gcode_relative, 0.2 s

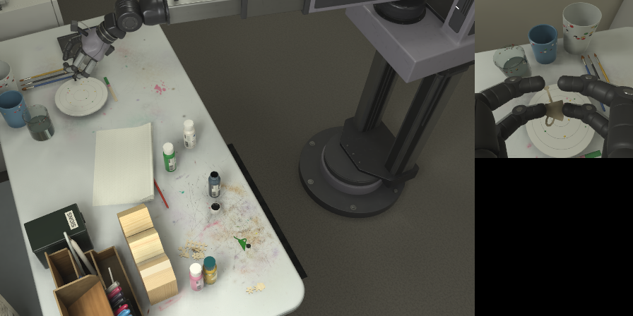R 1046 -190 157, 76 -16 -63, -20 -98 0, 12, tips 18 -16 129, 18 12 128, -18 17 131, -18 -17 131. Camera 1088 977 1214, -27 -52 -81, -91 42 3

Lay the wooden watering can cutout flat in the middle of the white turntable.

G91 G1 X4.9 Y-12.5 Z0.7 A0.0 B0.0 C0.0 S11.7
